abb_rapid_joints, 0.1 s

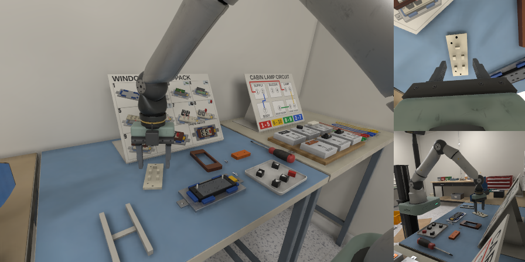R joints -4 42 11 99 -11 41 48, 567 109 44, -1 0 -100, -47 -88 1, 64. Torso joints 557. Camera 91 307 346, 76 -54 -36, -56 -82 6
MoveAbsJ [-3.7,41.7,10.9,98.6,-11.1,41.0,48.4], vmax, fine, tool0;
g_MoveTo 64.0;
Set_torso [556.8];

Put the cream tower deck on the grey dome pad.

MoveAbsJ [-3.6,42.3,11.0,98.4,-11.1,40.7,48.0], vmax, fine, tool0;
